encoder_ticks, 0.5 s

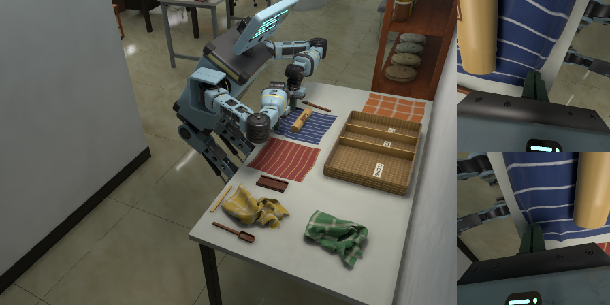R joints 118 31 -87 134 87 -94 13, 340 -92 813, 0 -1 -100, 100 0 0, 2. L joints 123 34 -91 134 88 -89 9, 351 107 813, 0 0 -100, -100 1 0, 2. Torso joints 298. Base. Camera 907 -1525 1825, -41 69 -60, 88 47 -7
3396,2396,1057,3575,3037,981,2198,2,3444,2438,1012,3573,3047,1032,2154,2,298,0,0,2048

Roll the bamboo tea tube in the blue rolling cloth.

3411,2397,1073,3562,3061,972,2186,0,3458,2441,1029,3564,3073,1021,2142,0,298,0,0,2048
